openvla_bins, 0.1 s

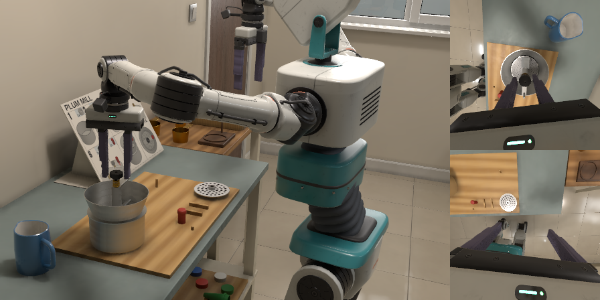R 72 -210 1694, -5 94 34, 48 -28 83, 128. L -268 55 1364, -5 94 35, -100 -7 4, 43. Base. Camera 738, 5 -94 -34

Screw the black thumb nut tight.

128 128 128 128 128 128 255 128 128 128 128 124 125 5 128 128 128
